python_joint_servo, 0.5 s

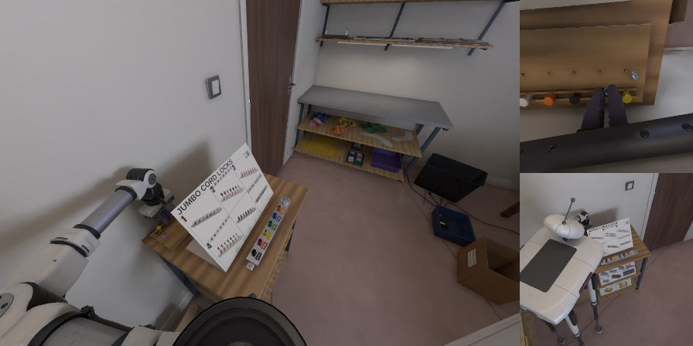R joints -71 86 95 91 94 85 103, 738 238 73, 0 -1 -100, -84 54 0, 8. Torso joints 682. Base. Camera 251 -21 681, 72 -19 -66, -25 -97 0
arm.servo_j([-1.241, 1.498, 1.665, 1.580, 1.638, 1.478, 1.790])
arm.gripper.move(0.008)
torso.move(0.682)
base.move(0.000, 0.000, 0.000)

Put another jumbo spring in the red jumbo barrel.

arm.servo_j([-1.237, 1.627, 1.510, 1.642, 1.502, 1.630, 1.728])
arm.gripper.move(0.000)
torso.move(0.690)
